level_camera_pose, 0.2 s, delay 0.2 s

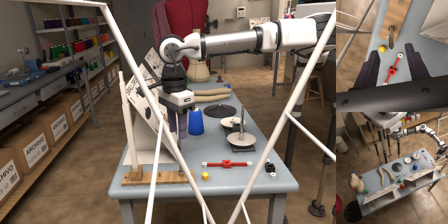R 3 304 594, 0 100 0, -50 0 87, 40. Base. Camera 467, -3 38 92, 100 8 0
R501576399500600500450500587040 B500500500

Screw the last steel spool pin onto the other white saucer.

R501580398
